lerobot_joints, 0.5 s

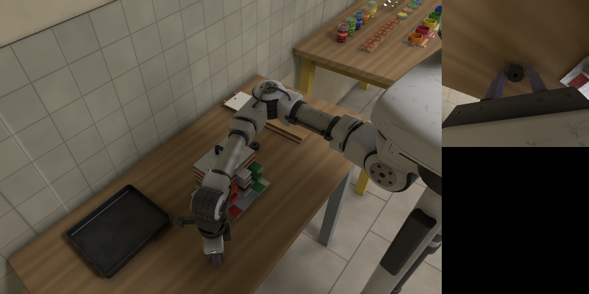R joints -3 91 -97 118 -92 83 -116, 446 378 21, 0 0 -100, 84 -55 0, 47. Torso joints 666. Base. Camera 53 582 856, 60 -39 -70, -60 -80 -7
{"j1.pos": -2.7, "j2.pos": 91.1, "j3.pos": -97.1, "j4.pos": 117.8, "j5.pos": -92.4, "j6.pos": 83.2, "j7.pos": -116.1, "grip.pos": 43, "t1.pos": 665.9, "forward.pos": 0.0, "left.pos": 0.0, "turn_left.pos": 0.0}

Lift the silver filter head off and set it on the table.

{"j1.pos": 3.2, "j2.pos": 96.8, "j3.pos": -86.6, "j4.pos": 119.0, "j5.pos": -82.1, "j6.pos": 89.6, "j7.pos": -114.5, "grip.pos": 37, "t1.pos": 665.8, "forward.pos": 0.0, "left.pos": 0.0, "turn_left.pos": 0.0}
